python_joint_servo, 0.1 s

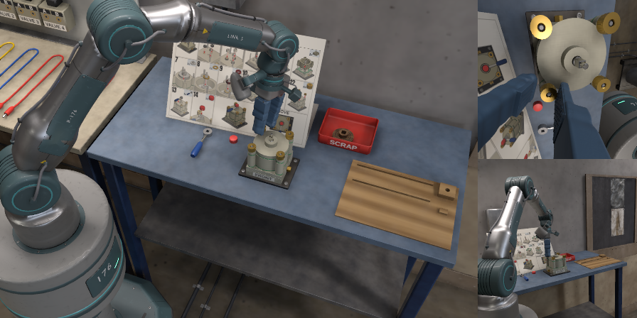R joints -46 35 82 -5 74 -110, 439 399 112, -8 -20 -98, -36 -91 22, 29. Torso joints 110. Base. Camera 730 -508 1055, -24 62 -75, 94 35 -1
arm.servo_j([-0.807, 0.616, 1.434, -0.081, 1.294, -1.927])
arm.gripper.move(0.029)
torso.move(0.110)
base.move(0.000, 0.000, 0.000)

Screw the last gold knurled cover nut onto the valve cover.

arm.servo_j([-0.810, 0.614, 1.439, -0.085, 1.285, -1.922])
arm.gripper.move(0.000)
